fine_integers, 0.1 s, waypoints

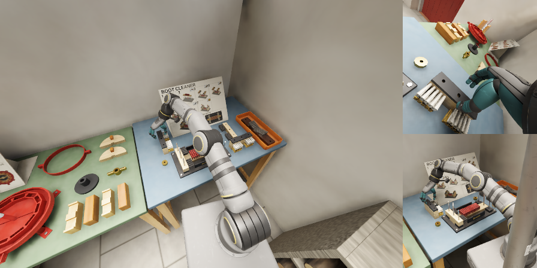R 567 247 97, -1 0 -100, -21 98 0, 44, tips 12 11 104, 20 68 106, 5 67 105. Base. Camera 17 141 658, 66 -16 -74, -23 -97 0
56689,24712,9690,3319,-31180,-6,4425,1222,1065,10449,1966,6761,10558,534,6739,10494,0,0,0

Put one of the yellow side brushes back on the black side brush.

56816,24771,7392,3297,-31190,29,4414,1229,1061,10450,1989,6822,10554,532,6746,10490,75,-7,-9
